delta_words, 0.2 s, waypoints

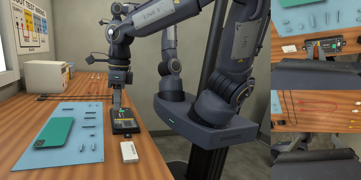R -123 15 942, 0 100 0, -32 0 95, 110. L -47 186 458, 0 100 0, 0 0 100, 14. Camera 1085, 2 27 96, 100 -7 0

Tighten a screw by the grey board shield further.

R left 1 tipaway 0 L up 3 near 1 ccw 44 close 13
